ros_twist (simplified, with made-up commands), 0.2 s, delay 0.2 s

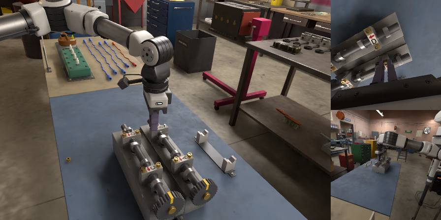R 709 -297 125, 0 0 -100, 44 90 0, 9. Base. Camera 357 -744 530, 56 64 -52, 77 -63 6

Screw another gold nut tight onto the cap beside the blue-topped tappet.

twist: {linear: {x: 0.000, y: 0.000, z: 0.000}, angular: {x: -0.02, y: 0.02, z: -2.12}}
gripper: {position: 0.000}
cmd_vel: {linear: {x: 0.000, y: 0.000}, angular: {z: 0.00}}
